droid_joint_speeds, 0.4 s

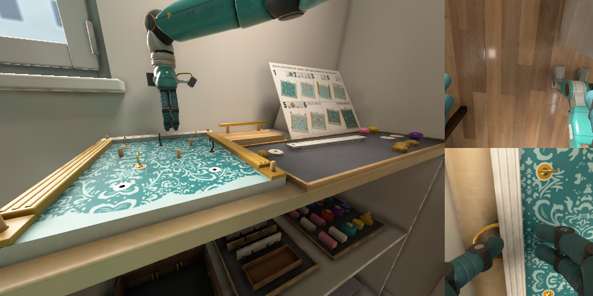R joints 125 37 -88 56 -76 87 45, 639 -65 862, -1 0 -100, -100 0 1, 30, tips 0 -24 146, 12 23 147, -12 23 147. L joints 97 124 -53 131 -65 93 -52, 330 397 954, -2 7 -100, 2 -100 -7, 126, tips 0 75 145, 12 -74 147, -12 -74 147. Torso joints 356. Base. Head -23 17. Camera 178 -36 923, 88 -37 -29, -39 -92 0

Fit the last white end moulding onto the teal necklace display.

[-0.05, 0.87, -0.05, 1.02, 0.00, -0.10, 0.15, 0.75, 0.000, 0.000, 0.000, 0.000, 0.000, 0.000, 0.000, 0.000, 0.000, -0.01, 0.00, -0.01, 0.00, -0.01, -0.01, -0.01, 0.00, 0.000, 0.000, 0.000, 0.000, 0.000, 0.000, 0.000, 0.000, 0.000, 0.002, 0.000, 0.000, 0.000, 0.00, 0.00]
